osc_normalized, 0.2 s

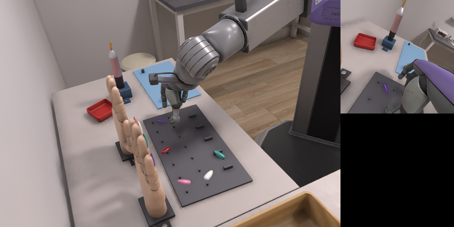R 626 -341 831, 19 -11 -98, -68 -73 -5, 39, tips 15 8 116, 15 87 117, 6 37 87, -8 31 79, -18 32 70. Base. Camera 1126 35 1312, -64 -47 -61, -52 85 -11

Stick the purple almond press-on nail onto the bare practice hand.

[-0.011, -0.004, 0.012, 0.005, 0.036, 0.244, 0.11, 0.004, 0.008, -0.003, 0.002, 0.018, -0.005, 0.000, 0.000, 0.000, 0.000, 0.000, 0.000, 0.000, 0.000, 0.000, 0.000, 0.000, 0.000]
